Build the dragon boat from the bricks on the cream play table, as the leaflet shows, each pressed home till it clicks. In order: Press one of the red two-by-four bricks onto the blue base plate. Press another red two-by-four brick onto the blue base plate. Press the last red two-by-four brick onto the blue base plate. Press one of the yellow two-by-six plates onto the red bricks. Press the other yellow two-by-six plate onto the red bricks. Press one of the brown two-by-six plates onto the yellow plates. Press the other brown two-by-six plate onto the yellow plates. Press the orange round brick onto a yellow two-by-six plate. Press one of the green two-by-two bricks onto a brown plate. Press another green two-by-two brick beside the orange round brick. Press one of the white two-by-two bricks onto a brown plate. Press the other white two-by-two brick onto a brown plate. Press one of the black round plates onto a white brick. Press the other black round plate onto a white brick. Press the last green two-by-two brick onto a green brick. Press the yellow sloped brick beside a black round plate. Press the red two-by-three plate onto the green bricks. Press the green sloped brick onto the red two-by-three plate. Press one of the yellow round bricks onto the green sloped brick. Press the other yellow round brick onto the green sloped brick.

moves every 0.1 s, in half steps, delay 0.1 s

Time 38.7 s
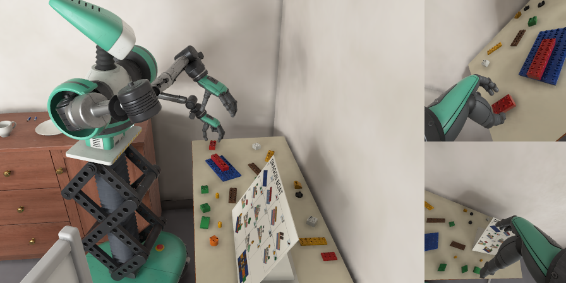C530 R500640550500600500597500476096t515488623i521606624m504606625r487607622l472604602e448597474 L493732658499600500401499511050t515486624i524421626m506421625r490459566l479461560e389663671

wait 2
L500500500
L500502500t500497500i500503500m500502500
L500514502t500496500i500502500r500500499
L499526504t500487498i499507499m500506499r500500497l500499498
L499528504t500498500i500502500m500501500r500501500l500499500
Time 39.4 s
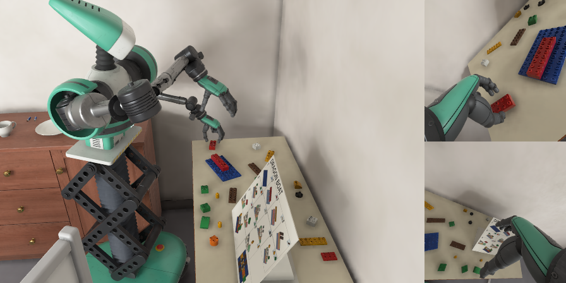C530 R500640550500600500597500476096t515488623i521606624m504606625r487607622l472604602e448597474 L493735658499600500401499511041t515480624i523424625m506424625r490459565l479461559e389663671

L500524502t500503500i500499500r500500501l500500501
L500516502
L500508500i500499500
hold
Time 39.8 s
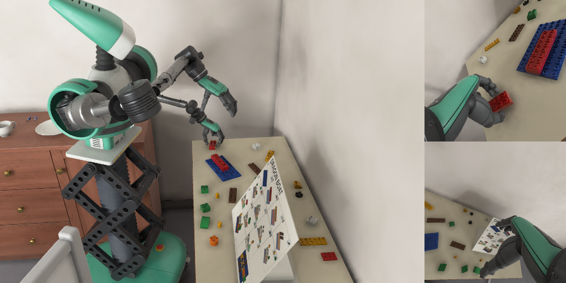C530 R500640550500600500597500476096t515488623i521606624m504606625r487607622l472604602e448597474 L493738658499600500401499511044t515482624i523423625m506424625r490460566l478461560e390664671

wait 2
L500500500t500495500i500505500m500505500
L500502500t500489500i500511500m500510500
Lt500489500i500512500m500511500
L500496500t500490500i500505500m500506500
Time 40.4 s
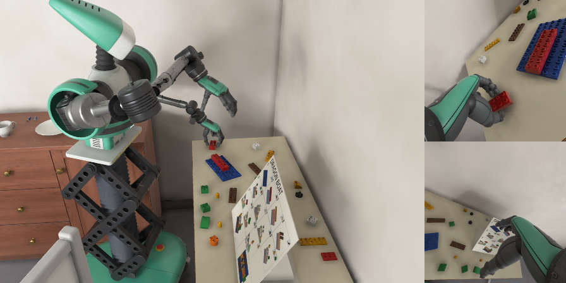C530 R500640550500600500597500476096t515488623i521606624m504606625r487607622l472604602e448597474 L493739658499600500401499511035t515478624i524429625m506429625r490460566l478461560e390665670

L500482498t500495499i500503499m500502499
L503464497500498500500t502478493i499511496m500509496r500500497l501500498
L510446492500494500500t504464485i497519493m499517492
L522434485500488500500t505460481i497521492m499519491r500500497l501499497
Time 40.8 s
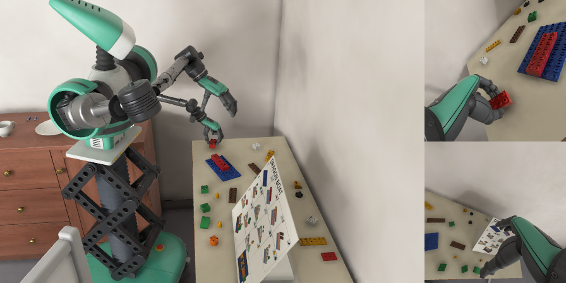C530 R500640550500600500597500476096t515488623i521606624m504606625r487607622l472604602e448597474 L494735658499600500401499510027t515475624i524433625m506432625r490460566l479461559e390664671

L543436469500484500500t505460481i497523492m499521491r500500497l501500497
L563448454500484500500t505461482r500500497l501500497
L578468445500482500500r500500497l500500498
L583484440500482500500t505462483m499520492r500500497l500500498
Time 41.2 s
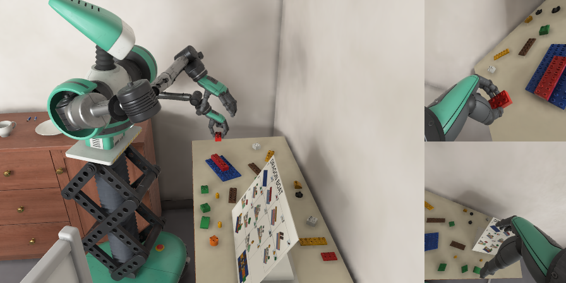C530 R500640550500600500597500476096t515488623i521606624m504606625r487607622l472604602e448597474 L502722652499600500400499500025t515473624i524433625m506433625r490460561l479461556e396669669

L577492433500482498500t504464484i497521493m499519492l500500498
L566496424500482498500t504465485i497520493m500518492r500499497l500499498
L549500413500482500500t504466486m500517493l500499498
L530500404500482500500t504468487i498519494m500516493
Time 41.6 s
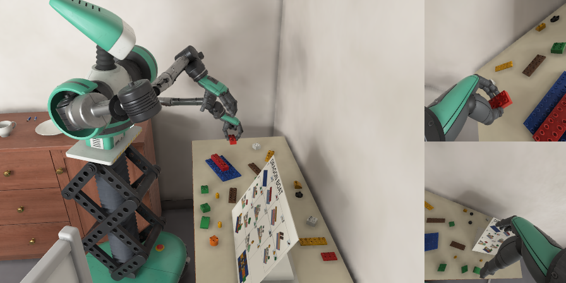C530 R500640550500600500597500476096t515488623i521606624m504606625r487607622l472604602e448597474 L519720637499600500401499486025t515473624i523433625m506433625r491460558l479460553e416678663

L506500401500482498500r499499499l500499499
L486500400500482498500t503469488i498518494m499516494e521530441
L471502400500482500500r499499499l500499499e510526443
L464506404500484500500t503470488m499515494r500498499
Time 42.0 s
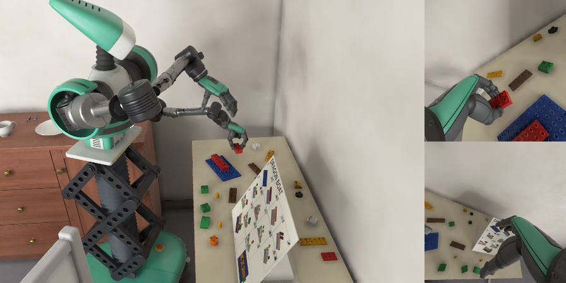C530 R500640550500600500597500476096t515488623i521606624m504606625r487607622l472604602e448597474 L521720613500600500405500470026t515474624i524433626m506433625r490458557l478459551e425688647

L462520412500484500500
L466534423500484500500
L477544445500488500500
L487548468500492500500
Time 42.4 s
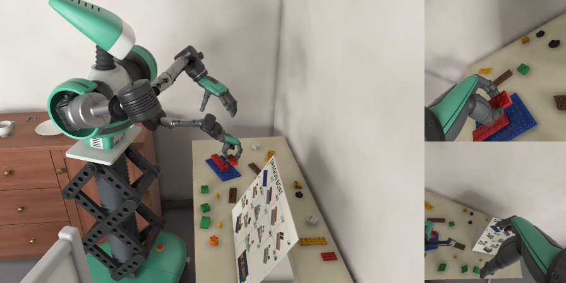C530 R500640550500600500597500476096t515488623i521606624m504606625r487607622l472604602e448597474 L515724596500600500408500460026t515474624i523433625m507433625r490457556l478458551e424691637

L495540488
L497528497
L498514500
hold
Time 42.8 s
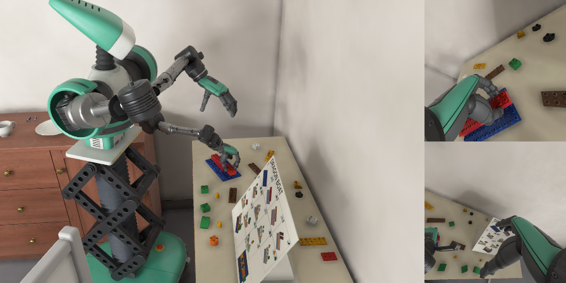C530 R500640550500600500597500476096t515488623i521606624m504606625r487607622l472604602e448597474 L513733592499600500410500456026t515474624i523433625m507433625r490457556l478458551e422692633

hold
L500500500500498500500
hold
hold
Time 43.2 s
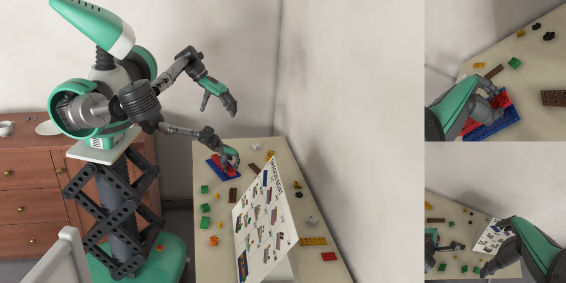C530 R500640550500600500597500476096t515488623i521606624m504606625r487607622l472604602e448597474 L513734592500600500410500456026t515474624i523433625m507433625r490457556l478458551e422692633

L497506505
L493514511498498500500
L496514509
L499510504
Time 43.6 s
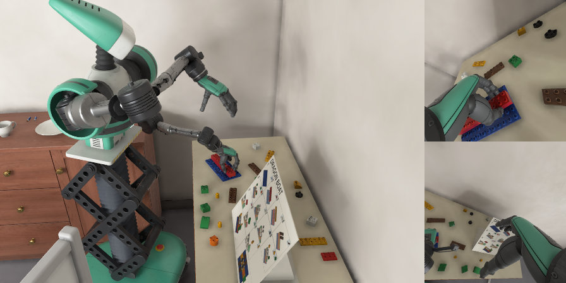C530 R500640550500600500597500476096t515488623i521606624m504606625r487607622l472604602e448597474 L512736593500600499411499455026t515474624i523433625m507433625r490457556l478458551e421692633

L500506500
hold
Lt504468488m499516493
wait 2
L500508500
L500514500
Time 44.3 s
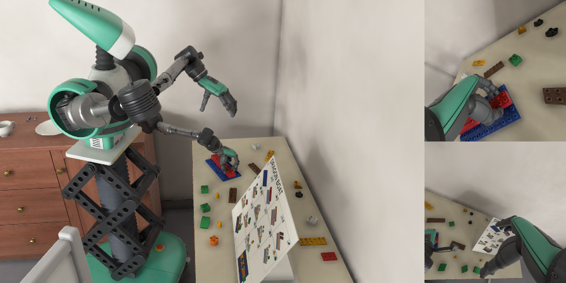C530 R500640550500600500597500476096t515488623i521606624m504606625r487607622l472604602e448597474 L512736593500600499411500455026t515474624i523433625m506433625r490457556l478458551e421692634

L498518500
L498524500t504466487i498518494
L498530500
L498532501t504465486i498519494m499516494
